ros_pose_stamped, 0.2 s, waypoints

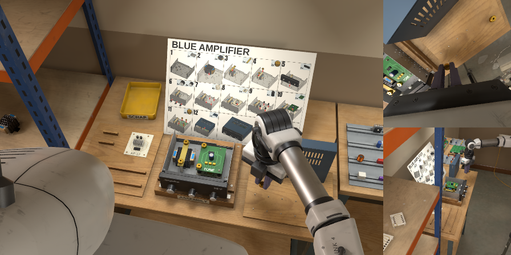R 605 -220 114, 0 0 -100, -47 -88 0, 13. Base. Camera 75 -190 961, 61 17 -77, 21 -98 -4
pose: {position: {x: 0.6046, y: -0.2201, z: 0.1142}, orientation: {x: -0.971, y: 0.240, z: -0.002, w: 0.001}}
gripper: {position: 0.0132}
base: {forward: 0.0000, left: 0.0000, turn_left: 0.000}

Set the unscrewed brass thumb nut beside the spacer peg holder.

pose: {position: {x: 0.6040, y: -0.2780, z: 0.1002}, orientation: {x: -0.896, y: 0.445, z: -0.002, w: 0.001}}
gripper: {position: 0.0066}
